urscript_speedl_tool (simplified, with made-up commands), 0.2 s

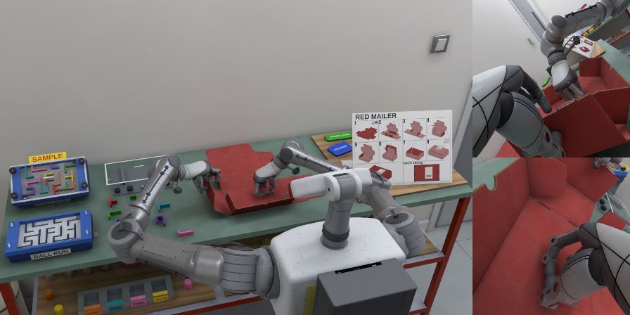R 128 1275 1570, 0 100 0, -99 0 -14, 0, tips 19 44 116, 26 54 115, 7 49 67, -11 46 60. L -76 1170 1498, 43 87 25, -75 50 -43, 18, tips 16 -26 122, 17 -74 124, 7 -46 80, -11 -44 71. Base. Camera 1274, 1 57 82, 100 -1 0

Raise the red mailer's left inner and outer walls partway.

right: speedl(in_tool([-0.001, -0.001, 0.000, 0.00, 0.00, 0.00]), a=5)
right: rq_move(255)
right: set_thumb([0.000, 0.000, 0.000])
right: set_index([0.000, 0.000, 0.000])
right: set_middle([0.000, 0.000, 0.000])
right: set_ring([0.000, 0.000, 0.000])
left: speedl(in_tool([0.027, -0.145, 0.006, 0.00, 0.00, 0.00]), a=5)
left: rq_move(219)
left: set_thumb([0.000, -0.005, 0.001])
left: set_index([0.000, 0.000, 0.000])
left: set_middle([0.000, 0.000, 0.000])
left: set_ring([0.000, 0.000, 0.000])
set_base([0.000, 0.000, 0.00])
